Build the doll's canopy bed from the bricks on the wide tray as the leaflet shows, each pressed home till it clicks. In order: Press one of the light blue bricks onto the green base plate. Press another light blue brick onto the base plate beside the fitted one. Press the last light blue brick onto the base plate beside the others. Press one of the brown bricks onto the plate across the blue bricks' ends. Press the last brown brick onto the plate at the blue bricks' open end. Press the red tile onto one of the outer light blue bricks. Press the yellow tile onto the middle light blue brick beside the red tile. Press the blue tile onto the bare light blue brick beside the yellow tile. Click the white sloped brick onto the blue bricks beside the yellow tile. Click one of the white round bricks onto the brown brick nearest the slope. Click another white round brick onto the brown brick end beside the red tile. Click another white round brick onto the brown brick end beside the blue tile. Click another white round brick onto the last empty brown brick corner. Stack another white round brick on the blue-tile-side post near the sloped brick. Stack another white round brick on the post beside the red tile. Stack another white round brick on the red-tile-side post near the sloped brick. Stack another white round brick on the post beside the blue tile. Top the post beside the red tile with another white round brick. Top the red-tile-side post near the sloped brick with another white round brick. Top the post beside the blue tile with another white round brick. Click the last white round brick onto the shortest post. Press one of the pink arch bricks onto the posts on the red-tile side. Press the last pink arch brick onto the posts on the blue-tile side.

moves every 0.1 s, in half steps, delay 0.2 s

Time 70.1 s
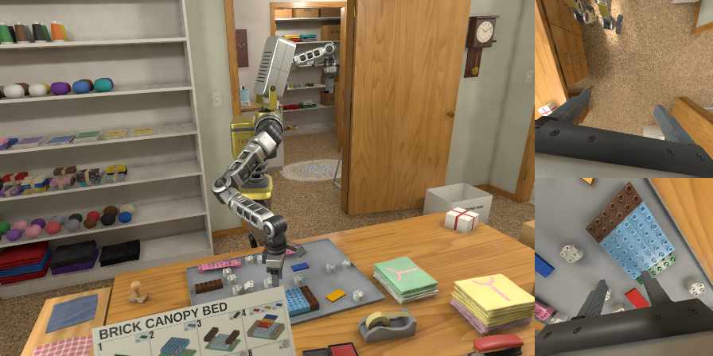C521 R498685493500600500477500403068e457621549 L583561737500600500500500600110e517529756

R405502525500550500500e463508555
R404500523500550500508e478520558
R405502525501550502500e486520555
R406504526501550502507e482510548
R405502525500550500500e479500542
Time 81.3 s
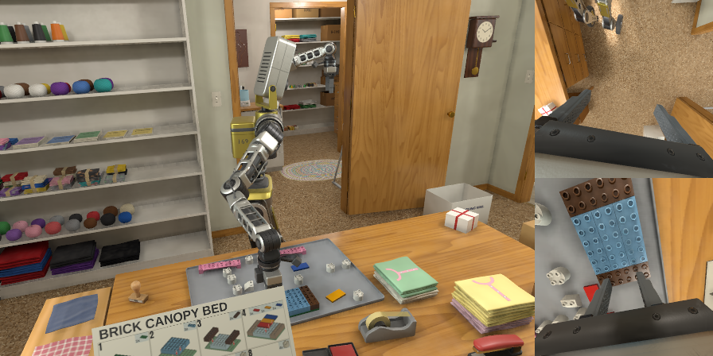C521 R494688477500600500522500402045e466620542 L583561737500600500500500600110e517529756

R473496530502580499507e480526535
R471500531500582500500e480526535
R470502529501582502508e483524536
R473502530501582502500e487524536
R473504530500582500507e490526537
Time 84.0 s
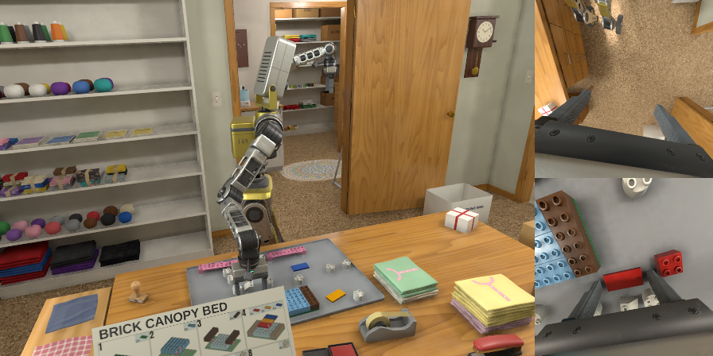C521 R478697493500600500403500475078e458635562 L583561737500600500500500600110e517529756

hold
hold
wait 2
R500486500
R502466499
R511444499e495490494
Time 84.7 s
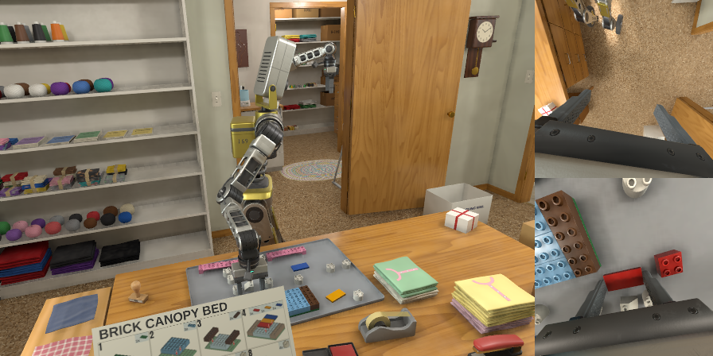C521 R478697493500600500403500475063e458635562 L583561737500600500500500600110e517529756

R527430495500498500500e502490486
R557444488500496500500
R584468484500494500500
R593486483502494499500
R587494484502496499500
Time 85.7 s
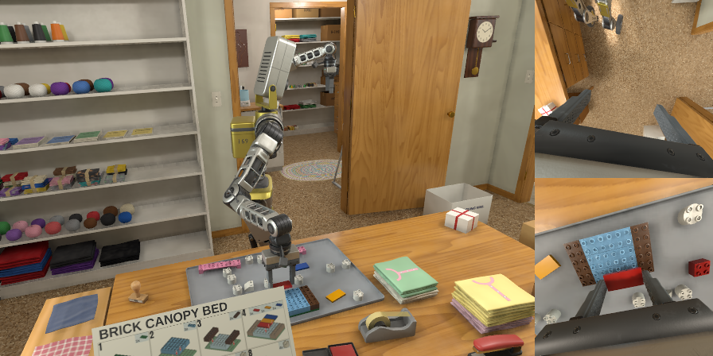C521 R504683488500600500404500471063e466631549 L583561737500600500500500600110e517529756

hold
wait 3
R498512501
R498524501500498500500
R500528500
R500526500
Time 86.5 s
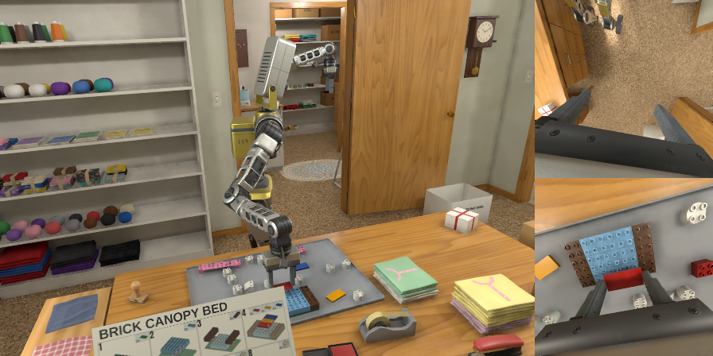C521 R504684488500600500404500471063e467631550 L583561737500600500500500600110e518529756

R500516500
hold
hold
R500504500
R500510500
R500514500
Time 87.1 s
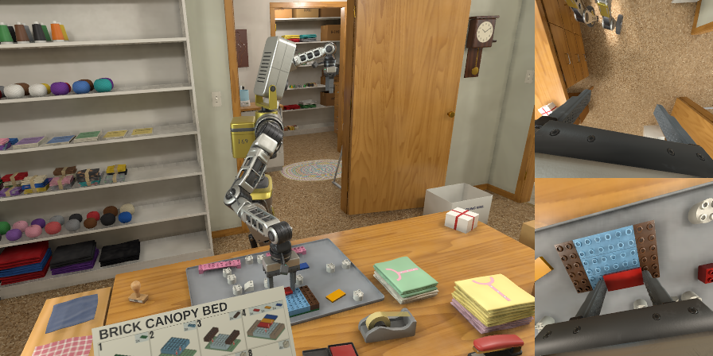C521 R504689488500600500405500470063e467632550 L583561737500600500500500600110e518529756

R500518500
hold
hold
hold
hold
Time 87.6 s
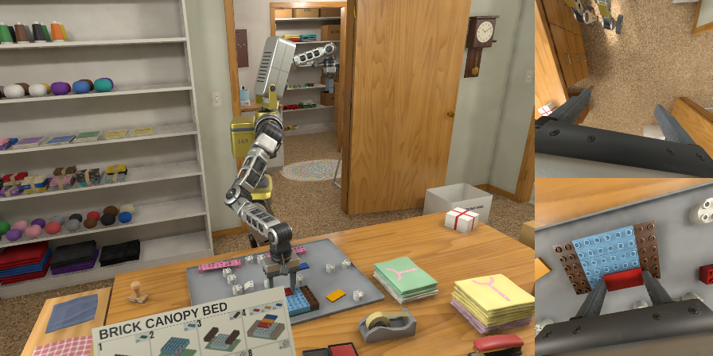C521 R504690488500600500405500470063e468632550 L583561738500600500500500600110e517529756

hold
hold
R498508501
R498502501
R500500500
R500500500500500500510
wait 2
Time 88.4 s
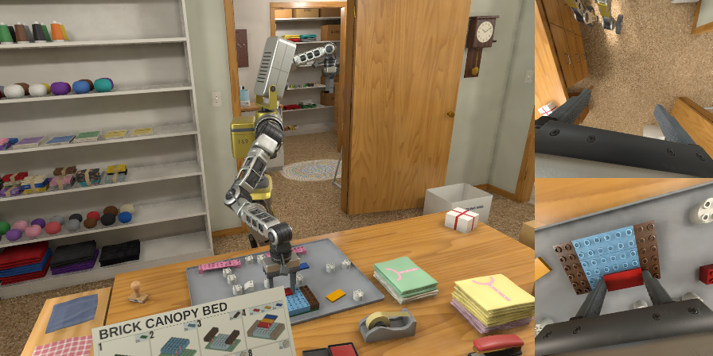C521 R504690488500600500405500470063e467632550 L583561737500600500500500600110e518529756

hold
R500498500
R500492500
R500488500
R499492498
hold
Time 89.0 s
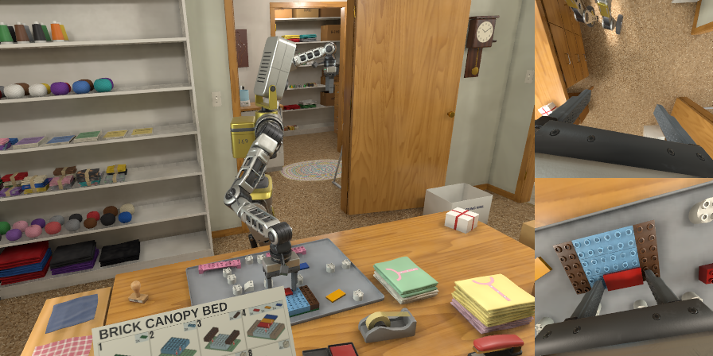C521 R504689488500600500405500470073e467632550 L583561737500600500500500600110e518529756

R500500500
R500500500500500500460
R500500500500500500460
R500500500500500500467
hold
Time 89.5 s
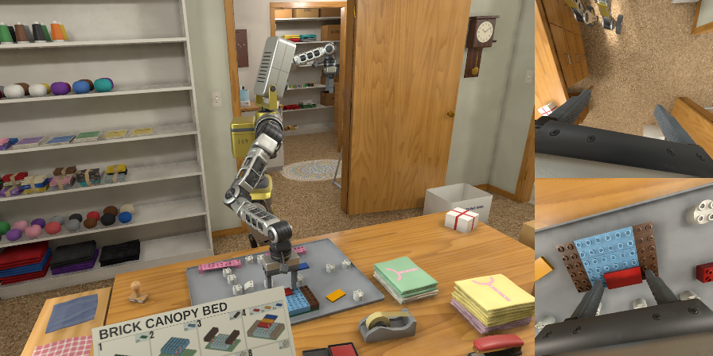C521 R504688488500600500405500470063e467632550 L583561737500600500500500600110e518529756

hold
R500506500
R500514500
R500522500
R500524500
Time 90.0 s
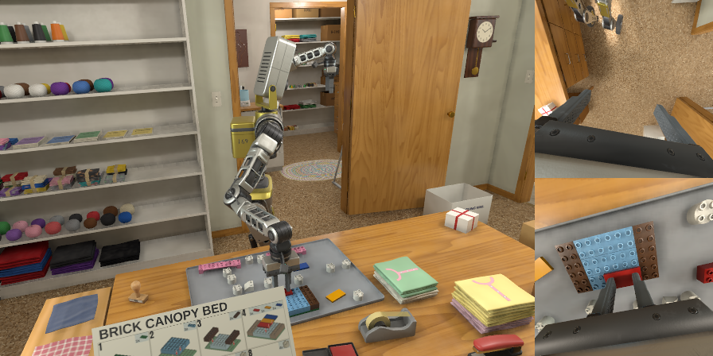C521 R504689488500600500405500470030e467632550 L583561737500600500500500600110e518529756

R500532500
R500538500
hold
hold
hold
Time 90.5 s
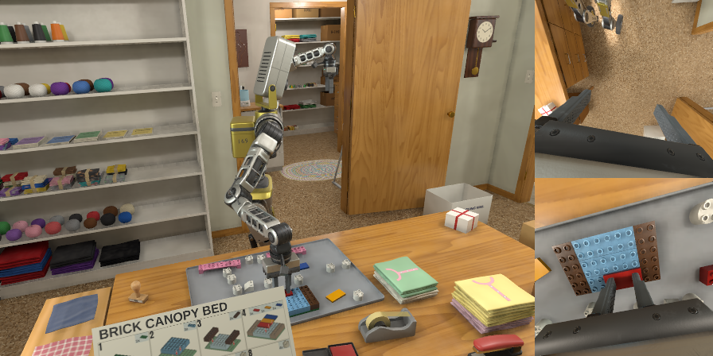C521 R504690488500600499405500470029e468632550 L583561738500600500500500600110e518529756

R498514501e504508507
R501494502
R505480502502498499500
R516468501500496500503
R547474503500490500500
R577488505500484500515
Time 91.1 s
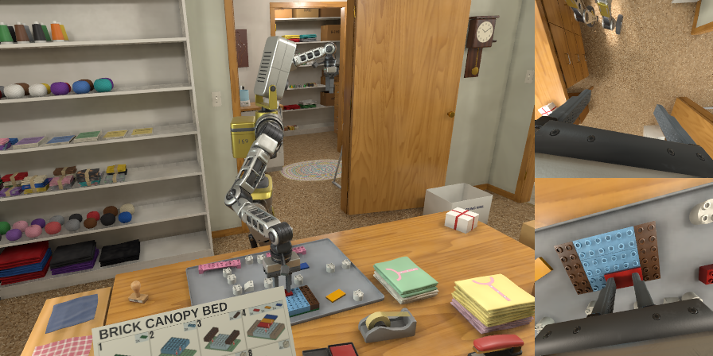C521 R504689488500600501405500469030e468632550 L583561737500600500500500600110e517529756

R594496508500480500500
R599500508500480500526e557502475
R600502507500482500500
R599502505500482500512
R595506505499482498500
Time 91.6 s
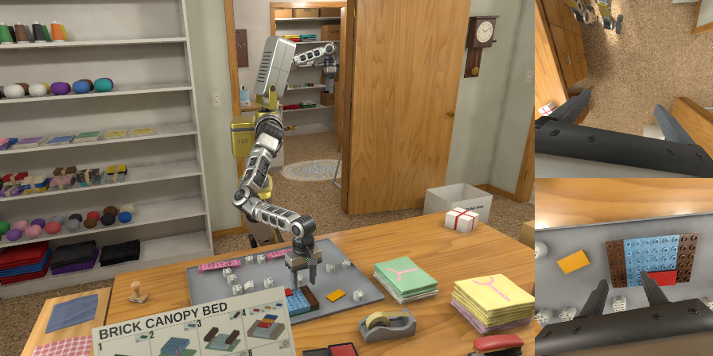C521 R524685490500600500410500456057e478631544 L583561737500600500500500600110e517529756

R584510506499482498509
R558516504499488498500
R530518502
R512512501
hold
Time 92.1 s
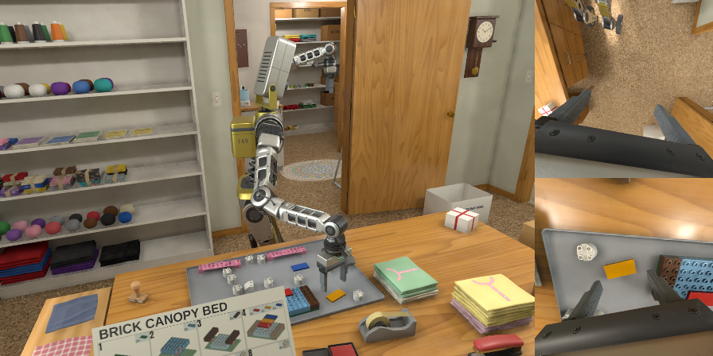C521 R547687491500600500418500443078e494629538 L583561737500600500500500600110e517529756

hold
hold
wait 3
R498510501501498502500
R498520501e508510507
R499528498
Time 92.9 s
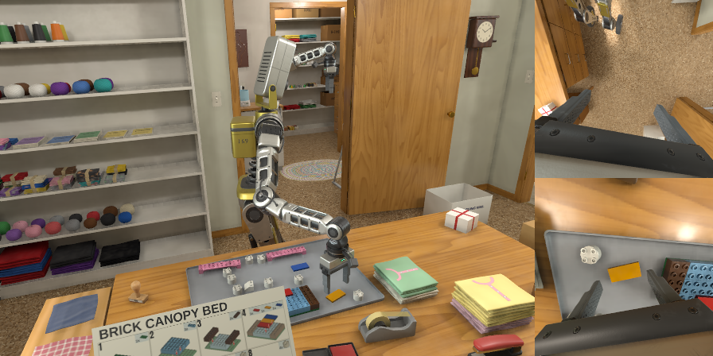C521 R549689491500600500418500442078e495629539 L583561737500600500500500600110e517529756

R499534498
R499528498
R498518501
R500508500
hold
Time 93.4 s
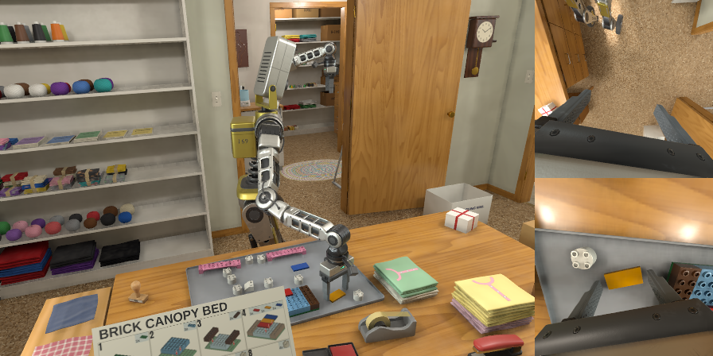C521 R549696491499600500419500442078e497631540 L583561737500600500500500600110e518529756

R500500500
R500500500500500500476
hold
hold
hold
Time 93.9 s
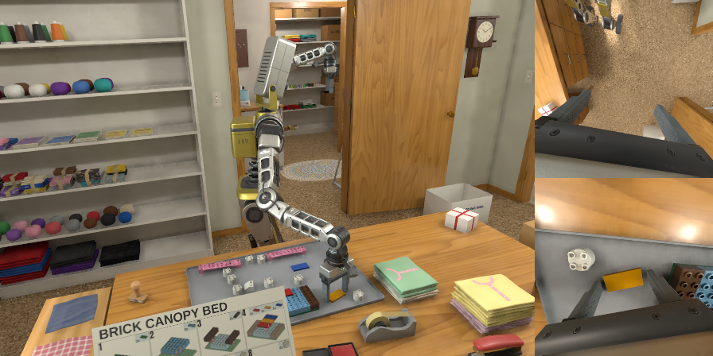C521 R549697491499600500419500442071e497632540 L583561737500600500500500600110e518529756

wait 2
R500482500
R496464500500502500500
R477446494500508500500
R452438489500512500500
R426452482500518500500e445494503
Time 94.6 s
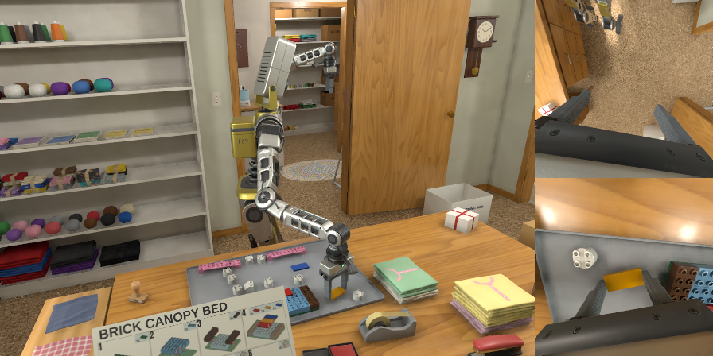C521 R548694491500600500418500442063e496631539 L583561737500600500500500600110e518529756

R405474477500520500500e444500513
R396486473500522500500e443498516
R394488474500522500500e447496514
R397492475501520502500e453496513
R407496476501518502500
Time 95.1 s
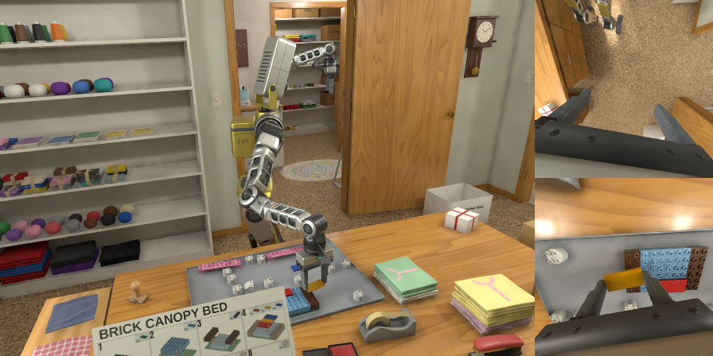C521 R527682485500600500410500456063e481629541 L583561737500600500500500600110e517529756

R435506484500514500500
R464514492
R485512497499502503500
R495506498
hold
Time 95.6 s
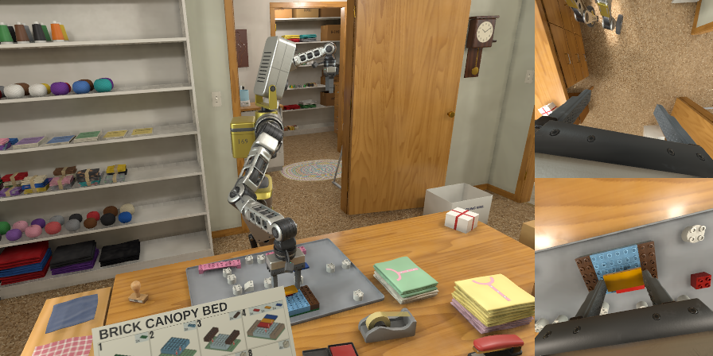C521 R507683480501600500405501469063e472628544 L583561737500600500500500600110e517529756

hold
hold
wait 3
R502510499
R502522499
R501528502
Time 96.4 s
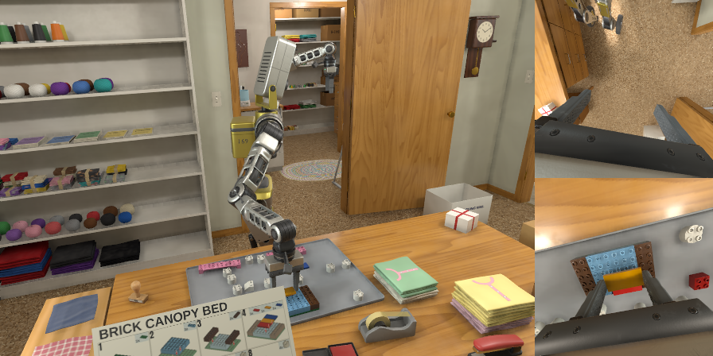C521 R506683480499600500405499470063e472628544 L583561737500600500500500600110e518529756

R499526503
R501516502
hold
hold
hold
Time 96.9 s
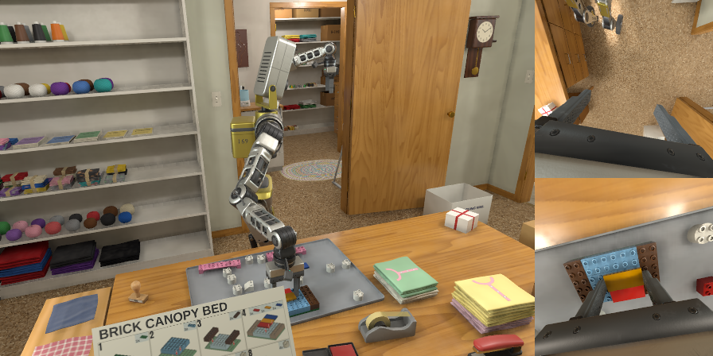C521 R506689481499600500405499470063e473629544 L583561737500600500500500600110e518529756

R499504498
R499510498
R500514500
R500516500
R500518500
R500518500502500499500
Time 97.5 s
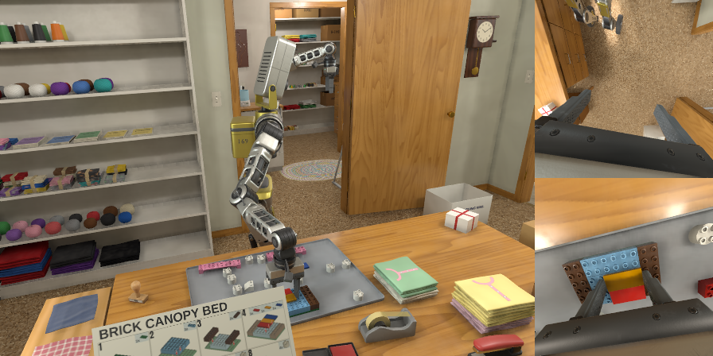C521 R506690480499600500405499470063e474629544 L583561738500600500500500600110e518529756

hold
hold
R501508502
R501502502
R501500502
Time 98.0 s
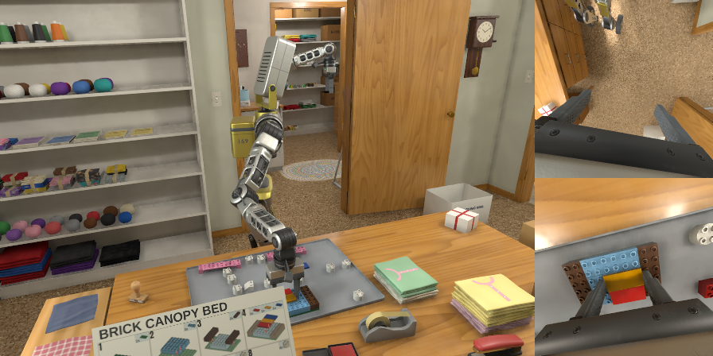C521 R506690480499600500405499470063e474629544 L583561738500600500500500600110e517529756

R500500500501500497510
hold
R500500500500500500500
hold
R501498502
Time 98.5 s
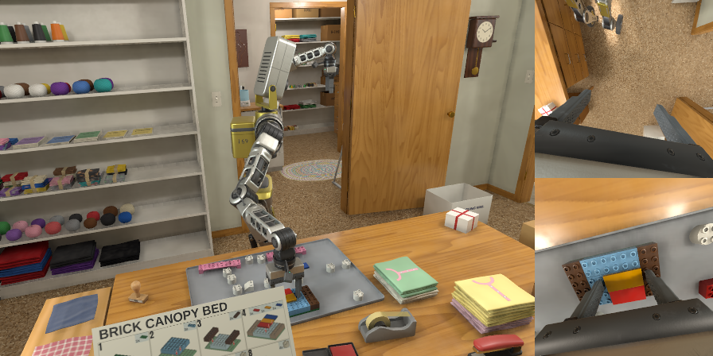C521 R506690480500600500405500470073e474629544 L583561737500600500500500600110e517529756

R500492500
R498488501
R499490498
hold
hold
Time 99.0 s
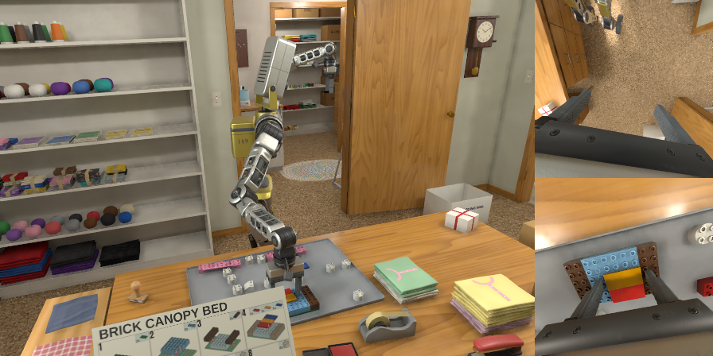C521 R506689480500600500405500470073e473629544 L583561737500600500500500600110e518529756

hold
R500500500500500500460
R500500500500500500460
R500500500500500500460
R500500500500500500486
hold
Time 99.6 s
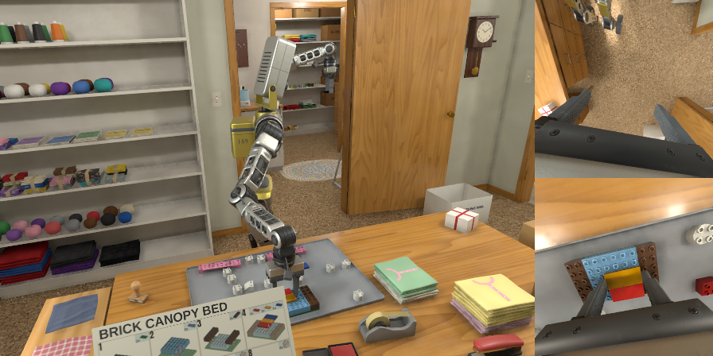C521 R506688480500600500405500470060e473629544 L583561737500600500500500600110e518529756

hold
R500504500
R500508500
R500516500
R500524500
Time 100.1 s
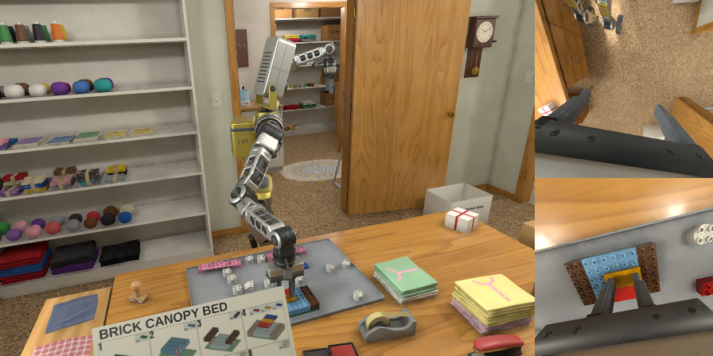C521 R506689480500600500405500470030e473629544 L583561737500600500500500600110e518529756

R500528500
R498536501e512514505
R501504497
hold
hold
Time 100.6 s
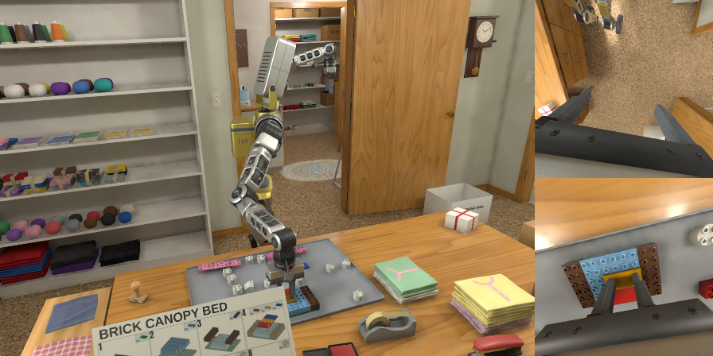C521 R506690480500600500405500470030e474629544 L583561738500600500500500600110e517529756

hold
hold
R498500501
R497494504
R500482509
R505474518499500498503
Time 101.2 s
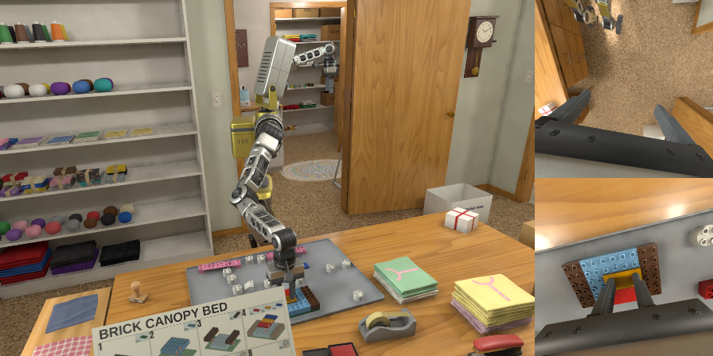C521 R506690480500600500405500470030e474629544 L583561737500600500500500600110e517529756

R513480543
R522490572500500500508
R528496589e473530548
R531500594501500502510e478530550
R532502596e482526548
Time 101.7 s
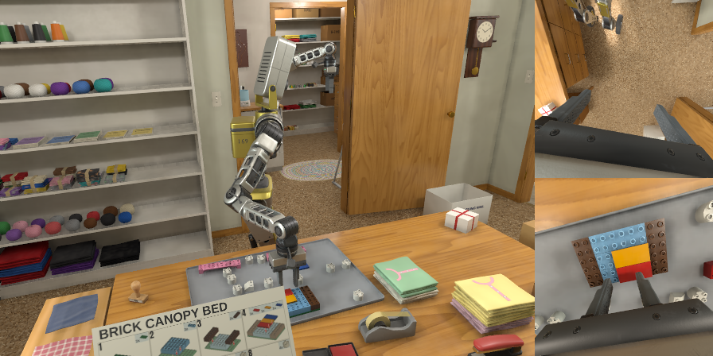C521 R509686489500600499405500470041e468631549 L583561737500600500500500600110e518529756

R530504597502500499510e478516541
R531504594e476508533
R531504594502500499510e474496520
R529506591e481498519
R524512580502500499507
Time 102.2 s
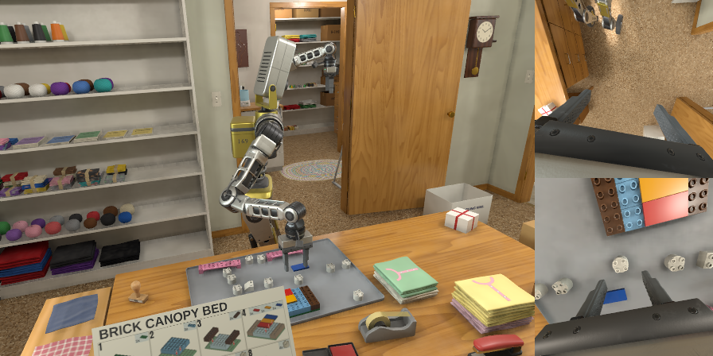C521 R517686516500600499405500470061e461637561 L583561737500600500500500600110e517529756

R517518554
R510520528
R506512511
hold
hold
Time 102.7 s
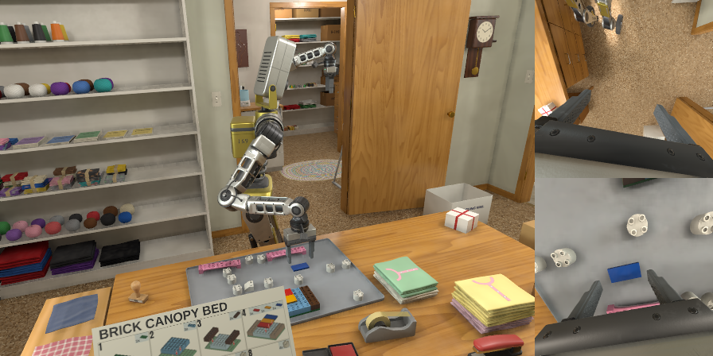C521 R523690534500600500405500470078e459638566 L583561737500600500500500600110e517529756

hold
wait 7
R499516498
R496532497501500502500
R497536499
R500528500
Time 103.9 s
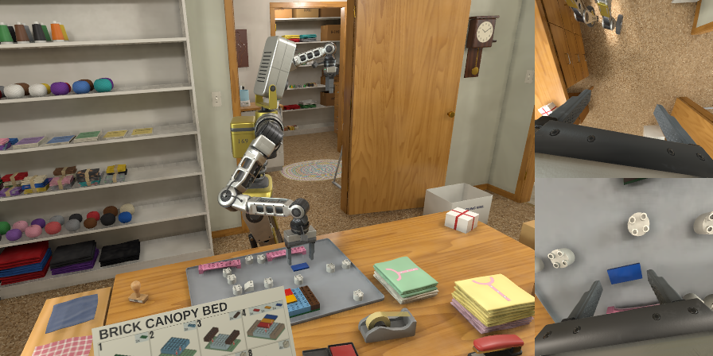C521 R523692533500600500405500470078e459638566 L583561737500600500500500600110e517529756

R500516500
hold
hold
R500500500500500500476
hold
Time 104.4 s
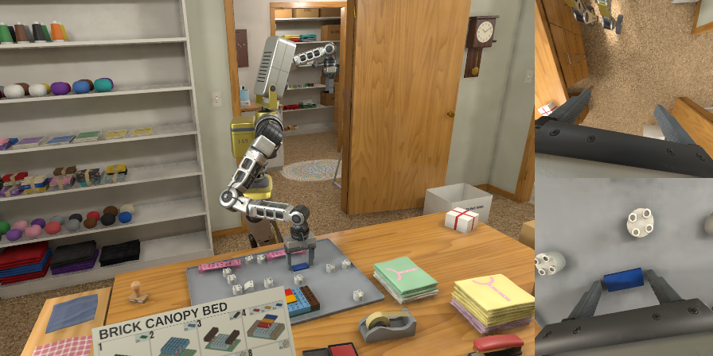C521 R523697533500600500405500470078e460639567 L583561737500600500500500600110e517529756

hold
hold
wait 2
R500486500
R498470496
R493456474
